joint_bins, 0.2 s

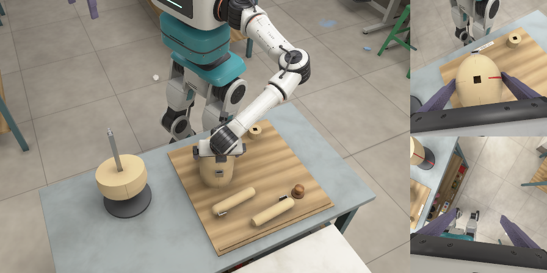R joints 143 31 -113 91 -47 97 -127, 412 -157 428, 0 0 -100, 0 -100 0, 128. L joints 89 74 -108 80 -63 90 -129, 356 428 96, -33 -38 -87, -76 65 0, 128. Torso joints 378. Base. Camera 946 953 1078, -47 -47 -75, -70 71 0

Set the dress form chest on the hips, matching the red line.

128 128 128 128 128 128 128 255 123 127 127 127 128 122 126 255 128 128 128 128
